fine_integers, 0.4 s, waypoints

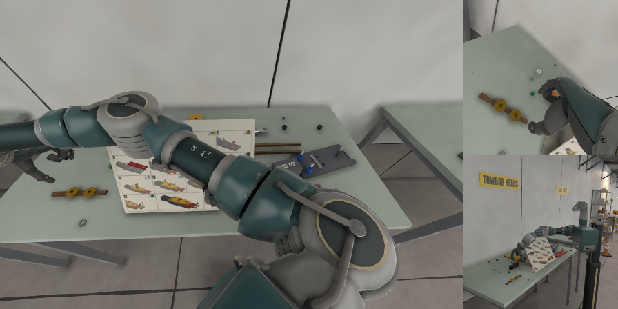R 664 99 157, -1 -2 -100, 74 -67 0, 66, tips 15 6 124, 24 87 126, 7 87 126, -10 40 66, -21 39 59. Base. Head -45 50. Camera 109 -55 554, 45 -46 -77, -71 -70 0
66437,9862,15660,28657,12641,-295,6633,1451,605,12398,2358,8730,12573,673,8744,12572,-1008,4009,6623,-2149,3878,5916,0,0,0,-7897,8734

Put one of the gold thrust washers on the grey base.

66130,10789,4564,28741,12569,-235,6658,1455,571,12446,2356,8747,12573,671,8760,12574,-1015,4025,6560,-2054,3881,5886,-7,-4,0,-7892,8735
